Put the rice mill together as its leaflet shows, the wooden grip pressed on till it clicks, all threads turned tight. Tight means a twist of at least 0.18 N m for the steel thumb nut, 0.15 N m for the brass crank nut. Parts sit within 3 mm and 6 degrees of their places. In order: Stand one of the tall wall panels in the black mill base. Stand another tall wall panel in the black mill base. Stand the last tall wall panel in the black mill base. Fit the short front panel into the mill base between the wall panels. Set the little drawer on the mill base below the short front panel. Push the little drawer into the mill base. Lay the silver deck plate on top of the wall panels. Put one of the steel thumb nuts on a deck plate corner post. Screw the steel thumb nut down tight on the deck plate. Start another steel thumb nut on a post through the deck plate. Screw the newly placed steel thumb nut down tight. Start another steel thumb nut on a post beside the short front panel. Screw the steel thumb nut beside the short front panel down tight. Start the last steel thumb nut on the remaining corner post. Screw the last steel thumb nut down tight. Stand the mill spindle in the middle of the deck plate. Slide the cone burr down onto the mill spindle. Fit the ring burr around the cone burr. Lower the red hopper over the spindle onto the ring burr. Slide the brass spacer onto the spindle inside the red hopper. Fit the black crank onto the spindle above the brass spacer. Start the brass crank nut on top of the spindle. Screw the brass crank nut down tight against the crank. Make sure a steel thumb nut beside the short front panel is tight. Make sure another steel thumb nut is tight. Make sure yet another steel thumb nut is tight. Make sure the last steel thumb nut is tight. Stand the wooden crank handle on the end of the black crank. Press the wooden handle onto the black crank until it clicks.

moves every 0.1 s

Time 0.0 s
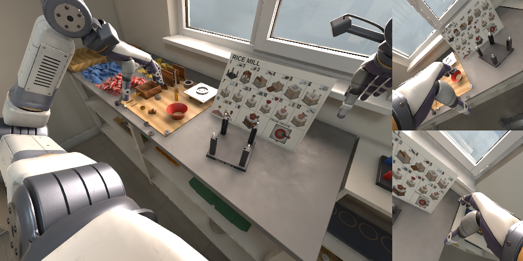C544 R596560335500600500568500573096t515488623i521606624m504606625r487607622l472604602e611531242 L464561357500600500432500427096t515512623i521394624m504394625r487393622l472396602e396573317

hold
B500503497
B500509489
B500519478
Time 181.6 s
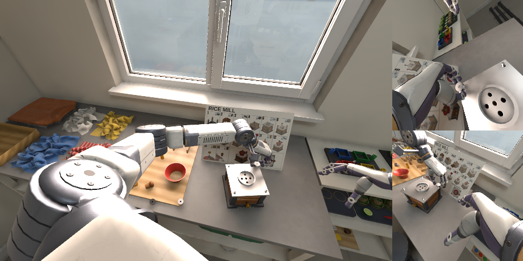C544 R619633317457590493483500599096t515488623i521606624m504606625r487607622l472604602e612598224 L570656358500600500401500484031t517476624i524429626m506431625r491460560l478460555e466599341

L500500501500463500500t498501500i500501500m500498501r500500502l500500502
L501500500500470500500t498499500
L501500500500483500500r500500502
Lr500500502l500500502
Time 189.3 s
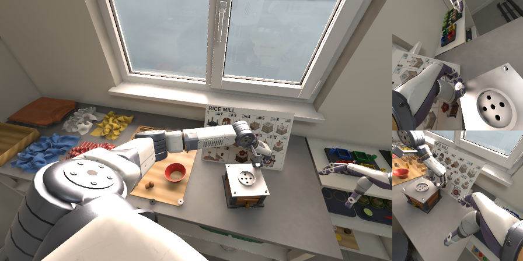C544 R619632317457590493483500599096t515488623i521606624m504606625r487607622l472604602e612598224 L570656357500600500401500486015t519468624i523438625m505438625r490459557l478459552e466603339

L499500499500513500500t493479492
Lt492479492r499499499
Lt492478491m500511495r500499499
Lt492477491i499511496m500513495
Lt492476490
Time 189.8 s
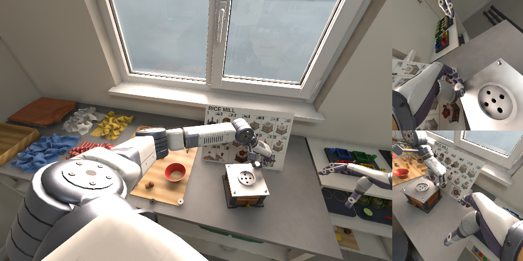C544 R619632317457590493483500599096t515488623i521606624m504606625r487607622l472604602e612598224 L570656357500600500400500497014t519467624i523439625m506436625r490457556l478458551e466602340

Lt492475490i498512496m500514494
Li498510496
L499500501t491477490
Lt491478491m501513495
Lt490479491i498509497m501512495
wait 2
L499500501500513500500t489480491i498509497m500512495
L499500502500522500500t489480492
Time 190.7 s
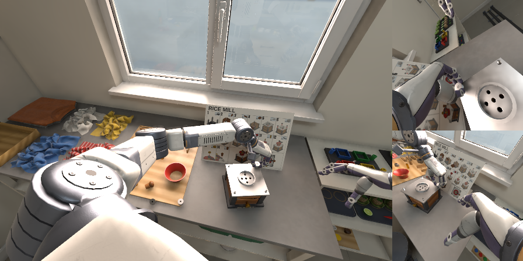C544 R619632317457590493483500599096t515488623i521606624m504606625r487607622l472604602e612598224 L569656357500600500400500500014t519467624i524440625m506435625r490457556l478458551e466601340

L499500502499520500500i498509497
L499500502500510500500t488479492m500515494
hold
Lt490481492i499505498
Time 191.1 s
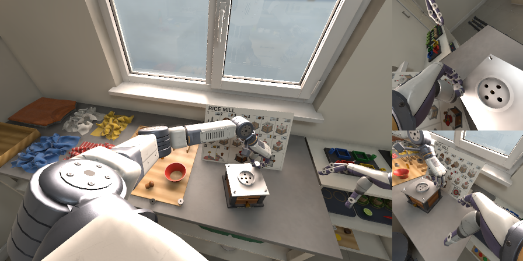C544 R619632317457590493483500599096t515488623i521606624m504606625r487607622l472604602e612598225 L569656357500600500402500518012t517465624i523443624m506435625r490457556l478458551e468601341

Lt490483492i500504498m500514494
Lt491486494i500503499m500511495
Lm500513494
Lt490483493i499504499m500515494
Lt490481492i499505498m500516493
hold
Lt490482492
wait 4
L500499505500501500500t493489496i499502500m499510497
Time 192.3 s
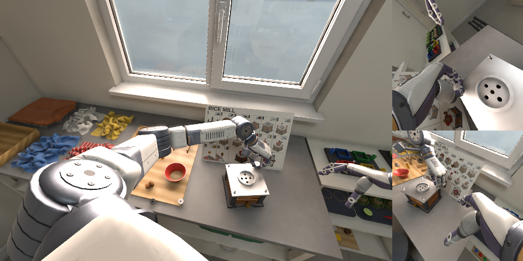C544 R619632317457590493483500599096t515488623i521606624m504606625r487607622l472604602e612598225 L569656357500600500402500518011t517465623i524443624m508435625r490457556l478458551e468601341

Lt499498500i500501500m500502500
Lt500502500i500498500m500498500
L500498505t499504500i500497500m500497500
L500486504t497509500i500491500m500493499r500501501l500501501
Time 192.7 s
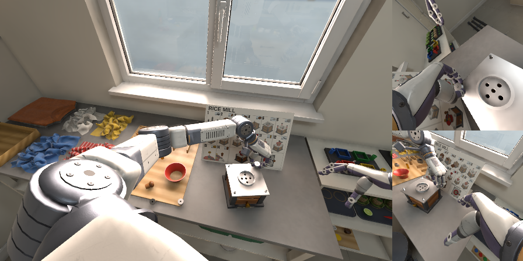C544 R619632317457590493483500599096t515488623i521606624m504606625r487607622l472604602e612598224 L569656357500600500402500519019t518469624i524438625m508431626r490457556l478458551e469600341

L500472502500499500500t496514500i500486500m499489499r500501502l500500503
L497455499500497499500t498511501i500486500m499493500r500500505l500501504
L490451496500493499500t499506500i500493500m499499500r500501504l501502506
L476466494500484497500t499501500r500501507
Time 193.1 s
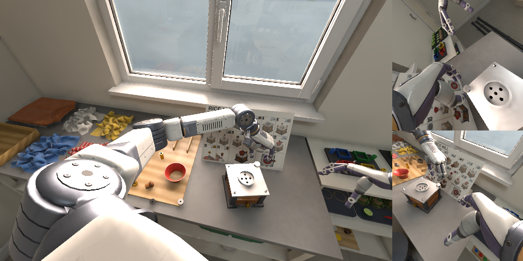C544 R619633317457590493483500599096t515488623i521606624m504606625r487607622l472604602e611598224 L568642357501600500401501515042t516481624i524424625m507424625r490458560l478459555e465596343

L462491490499475495500i499502501l500500502
L449512486498468493500r500501504l500500502
L444517484498464491500
L442519482497462491500
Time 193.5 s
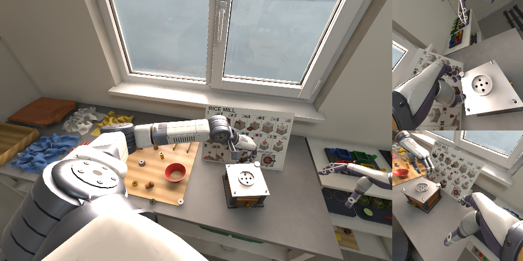C544 R619632317457590493483500599096t515488623i521606624m504606625r487607622l472604602e612598224 L551642353509600501403509476040t515481624i523426626m506425625r490460566l478460559e441597339

L443519481497462491500
L443519481498461491500l501501501
L444519482498461491500
L443519483498460492500
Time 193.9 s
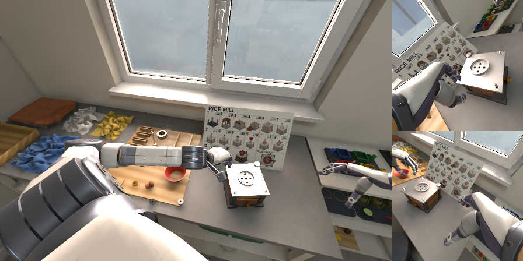C544 R619632317457590493483500599096t515488623i521606624m504606625r487607622l472604602e612598224 L530649346520598505428518433040t515481624i523426626m506425625r490460566l479461560e419599326

L442520484498460492500
L443520484498460492500e468512451
L442521483498460491500e472512448
L442520482499460492500e477512446
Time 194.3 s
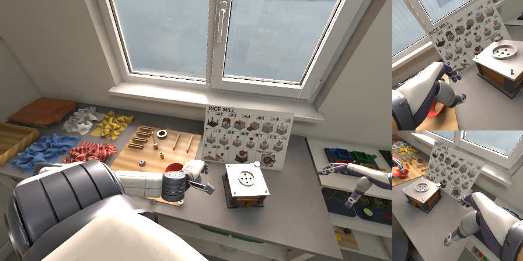C544 R619632317457590493483500599096t515488623i521606624m504606625r487607622l472604602e612598224 L506656339527595516479522405040t515481624i523426626m506425625r490460566l479461560e406603308

L441521482498460492500
L442521482498460492500
L442522482498460492500e489509441
L442523482498460493500e493508443
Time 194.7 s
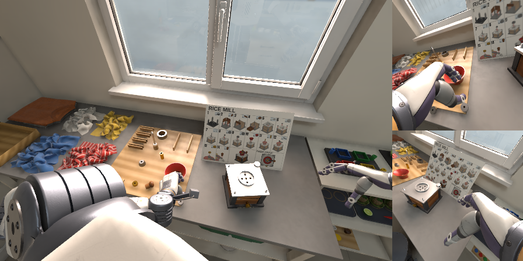C544 R619632317457590493483500599096t515488623i521606624m504606625r487607622l472604602e612598224 L484663333527592528532519407040t515481624i523426626m506425625r490460566l479461560e398606286

L443522482497460493500e496505446
L444522482497460492500e499504447
L446521483498462492500e502502451
L451520484498466494500e503501458
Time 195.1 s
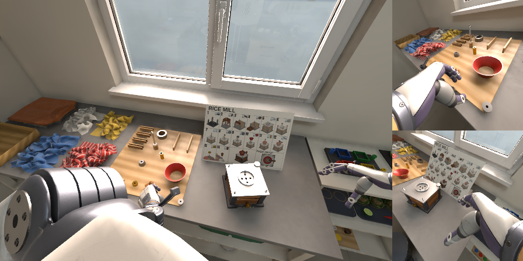C544 R619632317457590493483500599096t515488623i521606624m504606625r487607622l472604602e612598224 L462671327521590537574510434040t515481624i523426626m506425625r490460566l479461560e397607266

L460515487498472495500e504500468
L471511490498479496500
L481507494499486497500
L491504497499493499500
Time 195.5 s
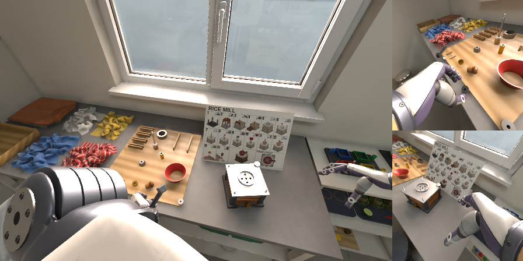C544 R619633317457590493483500599096t515488623i521606624m504606625r487607622l472604602e612598224 L452674324516590540589505455040t515481624i523426626m506425625r490460566l479461560e398607256

L496502499
hold
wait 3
L501500500
L502500500
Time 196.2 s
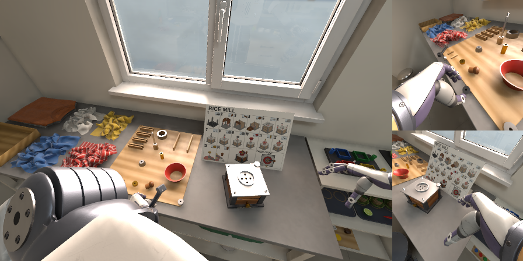C544 R619633317457590493483500599096t515488623i521606624m504606625r487607622l472604602e612598224 L451675324515590540589505455040t515481624i523426626m506425625r490460566l479461560e398607256

hold
hold
hold
L502507502502498502500
L505514504503496503500
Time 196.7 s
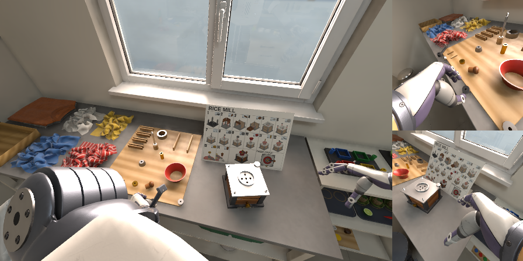C544 R619633317457590493483500599096t515488623i521606624m504606625r487607622l472604602e612598224 L452675324515590540589505455040t515481624i523426626m506425625r490460566l479461560e399608256

L506519507503497503500
L504518508501498502500e512514506
L502516508e507509508
L501512506
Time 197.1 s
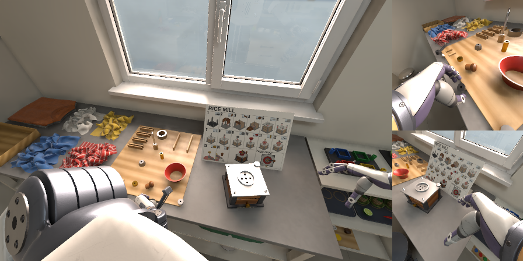C544 R619633317457590493483500599096t515488623i521606624m504606625r487607622l472604602e611598224 L453682327510590543591510459040t515481624i523426626m506425625r490460566l479461560e404614257

L501507503
L500503501
hold
hold
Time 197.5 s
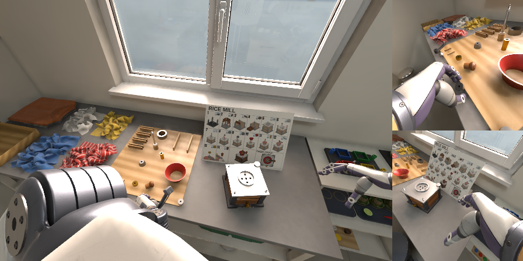C544 R619632317457590493483500599096t515488623i521606624m504606625r487607622l472604602e612598224 L453684328510590543591509459039t515480624i523426626m506425625r490460566l479461560e405615258

hold
hold
Lt500495500i500507499m500506500
Lt500489500i500513499m500512500
Lt500489500i500513500m500512500
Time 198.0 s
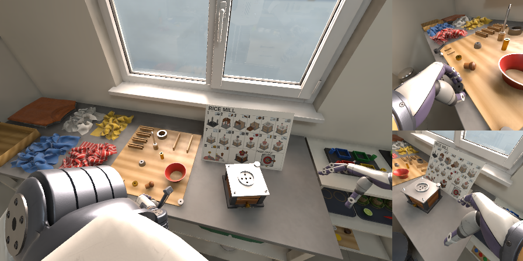C544 R619633317457590493483500599096t515488623i521606624m504606625r487607622l472604602e612598224 L453684327510590543591509459029t515476624i523433625m506431625r490460566l479461560e405615257

Lt500490500i500510500m500511500
Lt500502500i500500499m500502500
Lt501495498i499503498m500502498l500500499
Lt501487496i499505498m499504497r500500497l500500497
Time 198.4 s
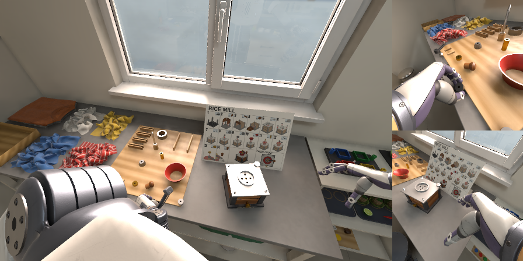C544 R619632317457590493483500599096t515488623i521606624m504606625r487607622l472604602e612598224 L453684328510590543591510459021t515473624i524437625m507437625r490460566l479461560e405615258

Ll501500497
Lr500500497
Lt501490497r500500497l501499497
hold
Lr500500497l500500498
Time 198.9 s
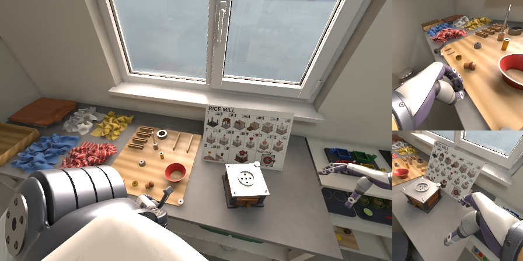C544 R619632317457590493483500599096t515488623i521606624m504606625r487607622l472604602e612598224 L453684327510590543591510459018t515471624i524437625m506437625r490460562l479461556e405615258

Lr500500497l500500498
hold
L500494500
L500482500r500499498l500499498
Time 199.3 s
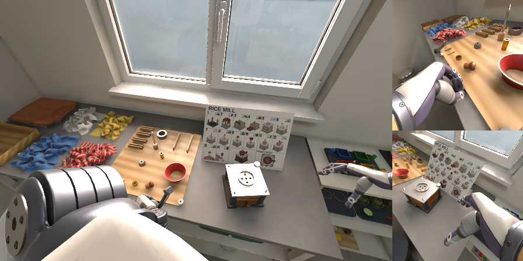C544 R619633317457590493483500599096t515488623i521606624m504606625r487607622l472604602e612598224 L453684327510590543591509459018t515471624i524437625m506437625r490460559l479460553e405615257

L505469504500501500500
L515461510499503501500e498501512
L527463519497505502500t501489497i499507498r499498499l500499499e508512525
L538474527495507503500t501487497m500505498e521523534
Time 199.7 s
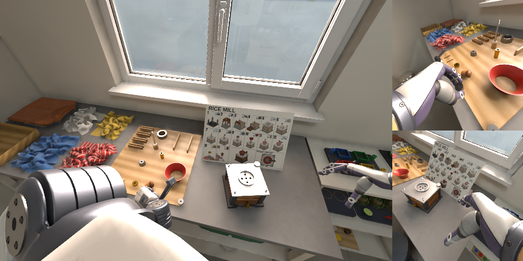C544 R619632317457590493483500599096t515488623i521606624m504606625r487607622l472604602e612598224 L458671331510590541589510456018t515471624i524437625m506437625r490459557l478459551e405615261

L545482533494507503500t501486496i498508497m500506498e532528539
L548486534494508503500t502485496r500498499e538528542
L548486533494508503500t501488497i499507498m500505498e540525543
L548487533494509503500t501489497m500504498e542521543
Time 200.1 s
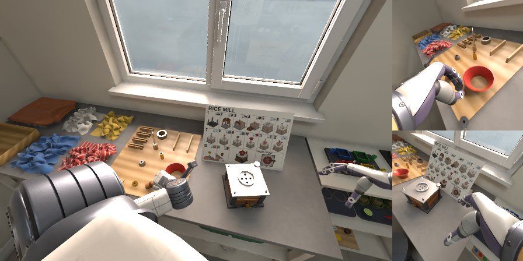C544 R619632317457590493483500599096t515488623i521606624m504606625r487607622l472604602e612598224 L476664343510594533584510447018t515471624i523438625m506438625r490457556l478459551e418625276

L548486532494509503500t501490498i499506499m500504499e545517542
L549486530494509504500t501489497i499506498e547512541
L552485525493509504500t501490497e549509539
L553484521493510504500t501489497e550505537
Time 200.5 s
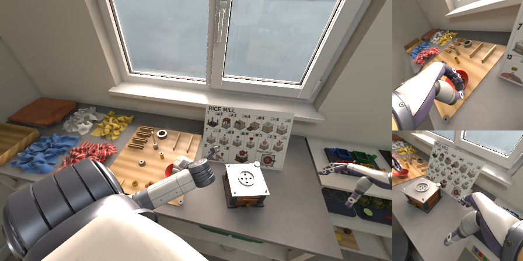C544 R619632317457590493483500599096t515488623i521606624m504606625r487607622l472604602e612598224 L495659354508597524577509437018t515471624i524438625m506437625r490457556l478459551e436631292

L555482515492511504500t501490497m500504498e551503534
L556482510492511504500t502488497i499507498m500505498e554501528
L556481505492511504500t501490497i499506498m500504498e562504510
L556481501492511504500e570506493
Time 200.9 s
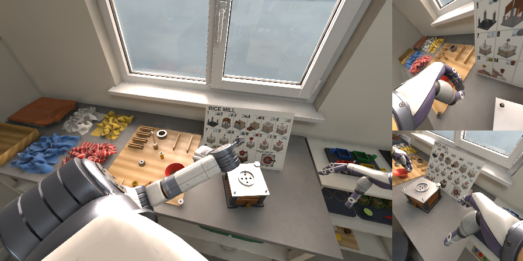C544 R619632317457590493483500599096t515488623i521606624m504606625r487607622l472604602e612598224 L516653358505599513567506426018t515471624i524438625m506437625r490457556l478459551e457632302

L556482498492512504500e572503486
L556484497492512504500e567496490
L545494498494509504500e550493494
L526508500496505502500
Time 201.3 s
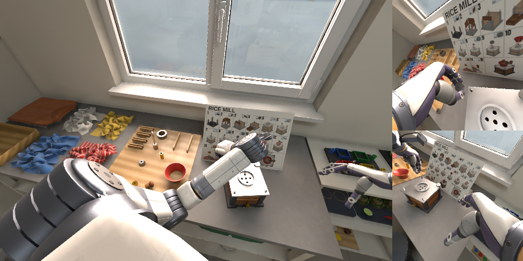C544 R619632317457590493483500599096t515488623i521606624m504606625r487607622l472604602e611598224 L536647357501600501555501416018t515471624i524438625m506438625r490457556l478459551e482631299

L508516500t501489497
L500511500t501490498
hold
hold
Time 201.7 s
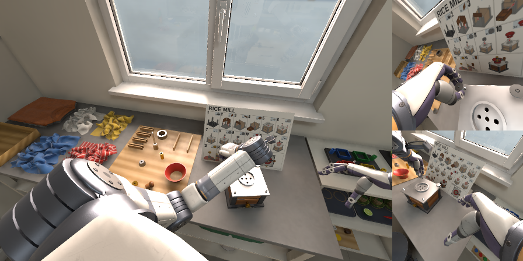C544 R619632317457590493483500599096t515488623i521606624m504606625r487607622l472604602e612598224 L539651356500600500554500416019t515471624i524438625m506438625r490457556l478459551e484632297

hold
L501502501501500500500
L501504501501500499500
L501506501
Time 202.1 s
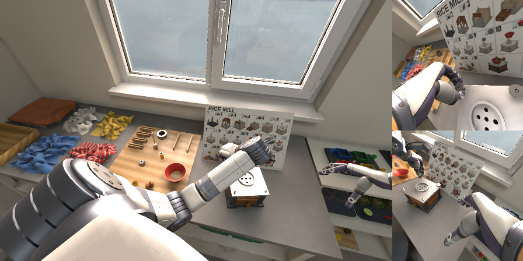C544 R619633317457590493483500599096t515488623i521606624m504606625r487607622l472604602e611598224 L539652357501600501554500416019t515471624i524438625m506438625r490457556l478459551e483632297

L501506500
L500506500
L500505500
L500505500t502487497
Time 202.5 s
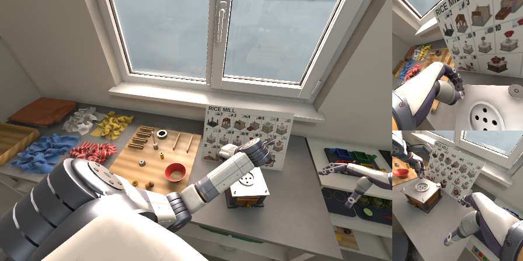C544 R619632317457590493483500599096t515488623i521606624m504606625r487607622l472604602e612598224 L539653357501600501554500416018t515471624i524438625m506438624r490457556l478459551e483632297

L500505500t502486496i499507499m500505499
Lt502484495i499508498m500505498
hold
hold
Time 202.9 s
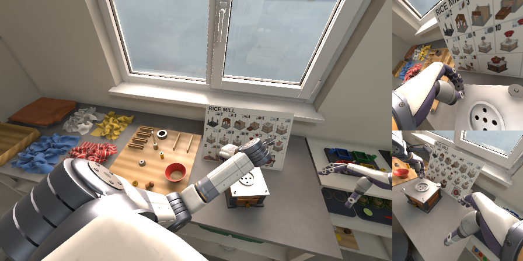C544 R619632317457590493483500599096t515488623i521606624m504606625r487607622l472604602e612598224 L539653357502600501554500416018t515471624i524438625m506438624r490457556l478459551e483632297

L500498500
L500493500
hold
L500496500t501490497i498506498m500503499
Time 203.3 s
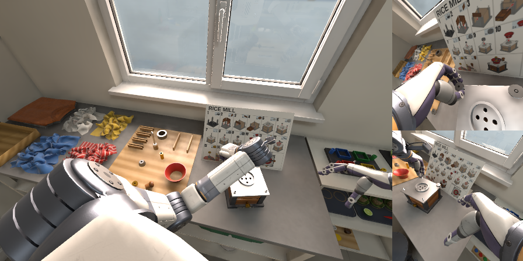C544 R619633317457590493483500599096t515488623i521606624m504606625r487607622l472604602e612598224 L539652357501600501554500416018t515470624i524438625m506438624r490457556l478459551e483632296

hold
Lt501490498
hold
L500500501501500499500
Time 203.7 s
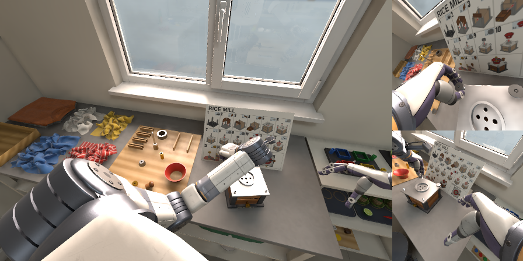C544 R619632317457590493483500599096t515488623i521606624m504606625r487607622l472604602e612598224 L539651357501600501554500416019t515471624i523437625m506437624r490457556l478459551e483632297

L499500501502500498500
L499500500503500497500
L499500499503500497500
L499500499503500497500
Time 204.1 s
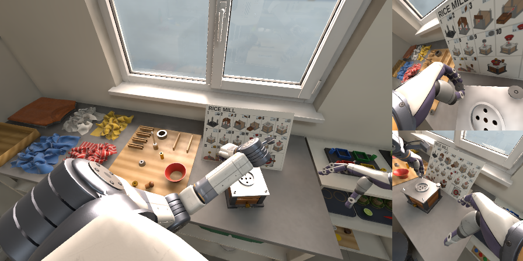C544 R619632317457590493483500599096t515488623i521606624m504606625r487607622l472604602e612598224 L539651357505600504554501416019t515471624i523437625m506437624r490457556l478459551e482633295

hold
hold
hold
L500500500501500498500
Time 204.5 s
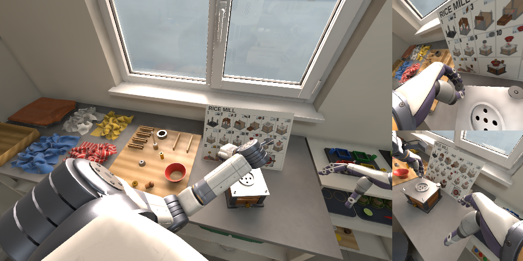C544 R619633317457590493483500599096t515488623i521606624m504606625r487607622l472604602e612598224 L539652357506600506554501416019t515471624i523437625m506437624r490457556l478459551e481633295

L500500500502500497500
L499501500503500496500
L499501500503500497500
L499501500502500498500
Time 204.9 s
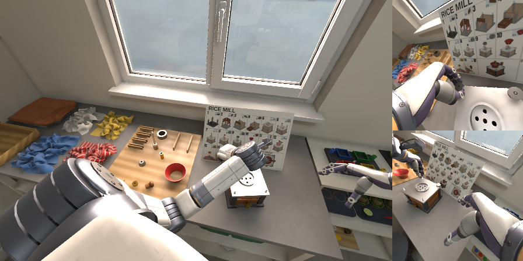C544 R619632317457590493483500599096t515488623i521606624m504606625r487607622l472604602e612598224 L539652357511599509554502416019t515471624i523437625m506437624r490457556l478459551e479634293

hold
hold
hold
L500502499501500500500
L500504499502500499500
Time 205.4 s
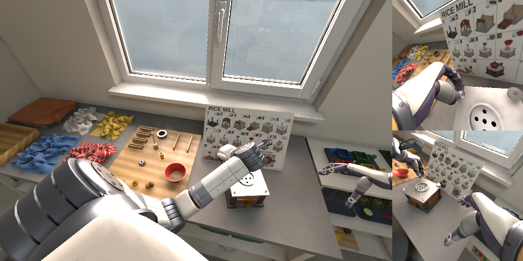C544 R619633317457590493483500599096t515488623i521606624m504606625r487607622l472604602e612598224 L539652357511599510554503416019t515471624i523437625m506437624r490457556l478459551e478634293

L500506499
L500506500
L500505500
hold
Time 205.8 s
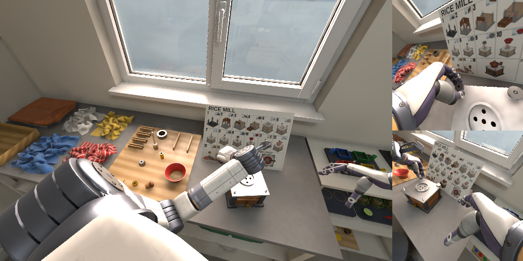C544 R619632317457590493483500599096t515488623i521606624m504606625r487607622l472604602e612598224 L539654357512599511554503416019t515471624i523437625m506437624r490457556l478459551e477635292

hold
hold
L500501500497501504500
L501502500494501507500
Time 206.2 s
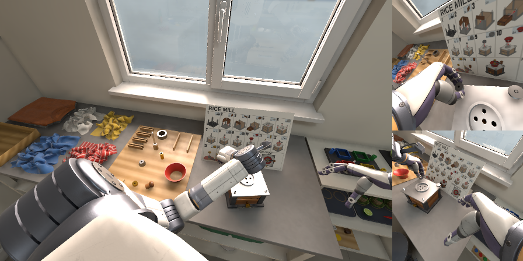C544 R619632317457590493483500599096t515488623i521606624m504606625r487607622l472604602e612598224 L539655357509599509553503415019t515471624i523437625m506437624r490457556l478459551e478634292

L502503500492502509500
L502504500492505509500
L500503500495524506500e482499513
L499501500498545503500t500489497i500507498m500503500
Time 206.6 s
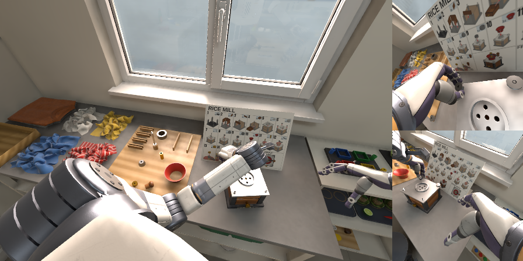C544 R618633317457590493483500599096t515488623i521606624m504606625r487607622l472604602e611598224 L538656357500600500536500407018t515470624i523437625m506437625r490457556l478459551e479633296

L498500499499559500500t500488496i499509497m500504499
L499501500500562500500t500486495m500505498e434493522
L499501500500563500500t500486495i498510497m500506498
L499501500500563500500
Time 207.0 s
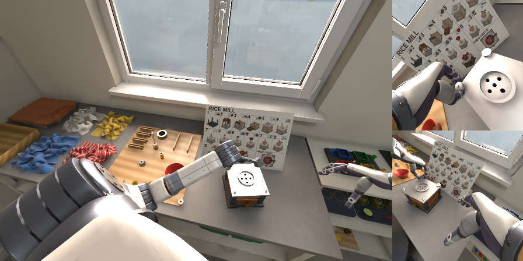C544 R619633317457590493483500599096t515488623i521606624m504606625r487607622l472604602e612598224 L539656357499600500458500409018t515470624i523437625m506437625r490457556l478459551e456631304

L499500500499563500500
L499500500499563499500
L499500500499562499500
L499500500499561499500
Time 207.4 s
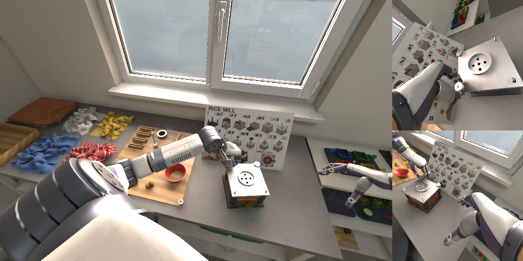C544 R619633317457590493483500599096t515488623i521606624m504606625r487607622l472604602e612598224 L539656357499600501405499469018t515470623i523437625m506437625r490457556l478459551e440618320

L500500500499560500500e504472534
L500500500499559500500
L500500500499560500500
L500500501499562499500
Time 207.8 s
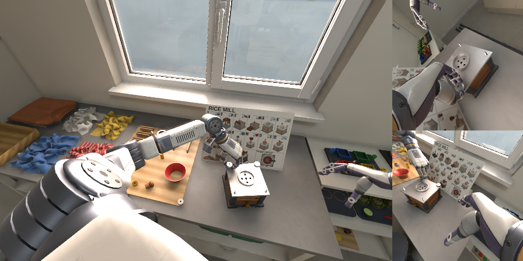C544 R619632317457590493483500599096t515488623i521606624m504606625r487607622l472604602e612598224 L538656357499600501411499545018t514470623i523437625m506437625r490457556l478459551e445609331

L500500501499563499500
L501500500500563500500
L501500500500562500500t501487497i499508498m500505498
L501500500500563500500t501485496i499509497
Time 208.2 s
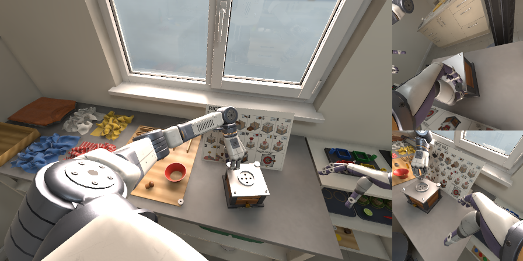C544 R619632317457590493483500599096t515488623i521606624m504606625r487607622l472604602e612598224 L539656357500600500472500596018t515471624i523438625m506438625r490457556l478459551e465604338

L501500499500562500500e552477509
L502500499501563501500e546467511
L502500499501563501500e540461512
L501500499500561500500e533460512
